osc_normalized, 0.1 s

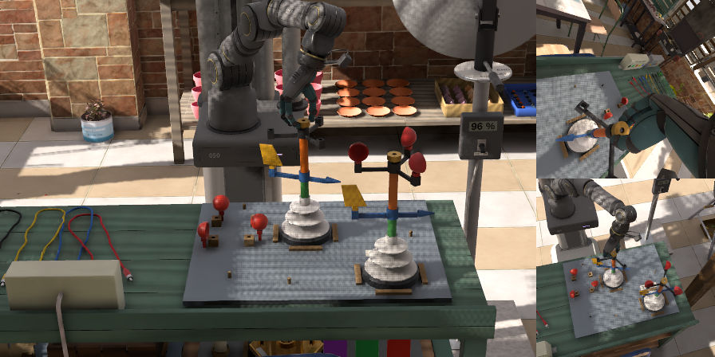R 531 192 1153, -9 21 -97, 37 -90 -23, 21, tips 13 22 105, 18 56 105, 3 56 106. Base. Camera 2282 200 1891, -89 -4 -45, -3 100 -3

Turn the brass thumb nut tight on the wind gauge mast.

[0.004, 0.001, 0.000, -0.002, 0.000, 0.070, 0.45, 0.000, 0.000, 0.000, 0.000, 0.014, 0.000, 0.000, 0.013, 0.000, 0.000, 0.000, 0.000]
